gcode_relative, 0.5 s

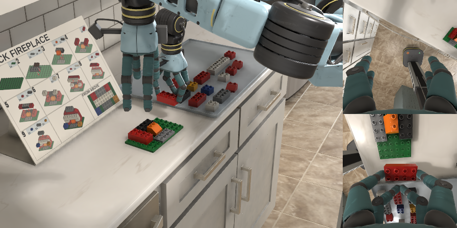R 442 -239 998, -1 -1 -100, 85 -52 -1, 58, tips 18 -35 131, 19 39 131, -19 5 131, -19 -5 130. L 453 291 1274, 0 0 -100, 0 -100 0, 112, tips 19 66 131, 19 -66 131, -19 -66 131, -19 66 131. Base. Camera 315 1206 1726, 8 -87 -48, -100 -8 -1

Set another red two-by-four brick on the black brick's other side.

T1 G91 G1 X15.1 Y25.7 Z-20.2 A-0.1 B0.1 C2.8 S43.1
T2 G91 G1 X-0.1 Y0.3 Z0.0
